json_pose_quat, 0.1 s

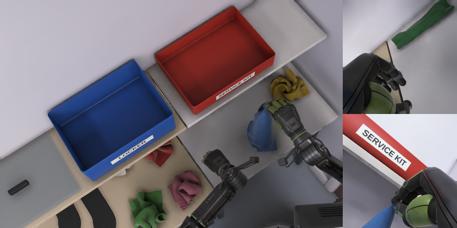R 487 -195 334, 83 -2 -56, 56 -1 83, 0, tips 15 50 121, 22 57 126, 4 51 123, -12 50 121, -28 52 110. L 481 30 102, 10 0 -100, -100 0 -10, 26, tips 15 -27 124, 21 -67 125, 4 -67 125, -13 -68 122, -27 -70 109. Base. Camera 51 321 1932, 36 -13 -92, -55 -83 -10
{"right": {"position": [0.487, -0.195, 0.334], "rotation": [0.338, 0.629, 0.619, 0.327], "gripper": 0.000, "thumb": [0.015, 0.050, 0.121], "index": [0.022, 0.057, 0.126], "middle": [0.004, 0.051, 0.123], "ring": [-0.012, 0.050, 0.121], "little": [-0.028, 0.052, 0.110]}, "left": {"position": [0.481, 0.030, 0.102], "rotation": [0.036, -0.707, 0.706, -0.035], "gripper": 0.026, "thumb": [0.015, -0.027, 0.124], "index": [0.021, -0.067, 0.125], "middle": [0.004, -0.067, 0.125], "ring": [-0.013, -0.068, 0.122], "little": [-0.027, -0.070, 0.109]}, "base": [0.000, 0.000, 0.000]}

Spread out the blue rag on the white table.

{"right": {"thumb": [0.018, 0.065, 0.112], "index": [0.020, 0.041, 0.119], "middle": [0.005, 0.048, 0.122], "ring": [-0.012, 0.051, 0.121]}, "left": {"thumb": [0.015, -0.026, 0.124], "middle": [0.004, -0.068, 0.125], "little": [-0.027, -0.069, 0.109]}}
